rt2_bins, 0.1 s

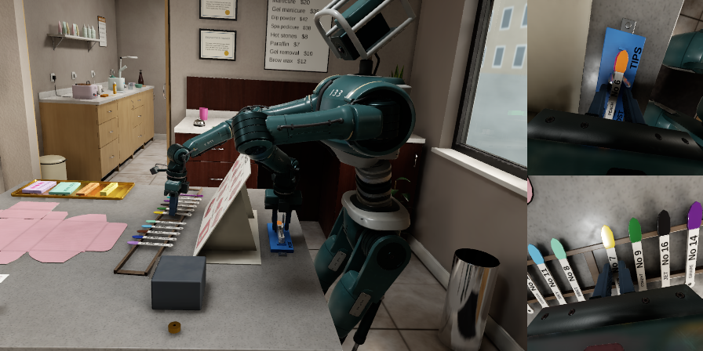R 610 -151 23, 10 -1 -99, -9 -100 0, 12. L 244 3 46, 0 -19 -98, -100 0 0, 28. Base. Camera 375 1177 547, -6 -96 -28, -100 4 5

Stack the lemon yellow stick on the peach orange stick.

0 128 128 128 128 128 128 254 128 128 131 128 128 128 189 128 128 128
